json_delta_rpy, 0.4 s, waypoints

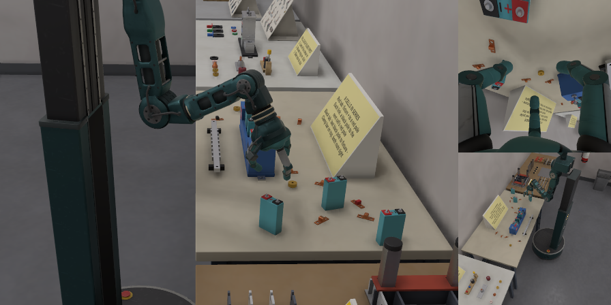R 437 -30 147, 17 35 -92, -58 79 19, 80, tips 0 -48 153, 42 24 153, -42 24 153. Base. Camera 495 -1419 856, -12 89 -44, 99 15 3

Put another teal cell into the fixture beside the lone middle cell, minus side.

{"arm": {"position": {"x": 7.4, "y": -75.2, "z": -19.8}, "rotation": {"roll": 1.4, "pitch": -0.1, "yaw": -9.7}, "thumb": {"thumb_x": 0.0, "thumb_y": 0.6, "thumb_z": 0.2}, "index": {"index_x": 0.6, "index_y": -0.3, "index_z": 0.0}, "middle": {"middle_x": 0.3, "middle_y": 0.4, "middle_z": 0.1}}}
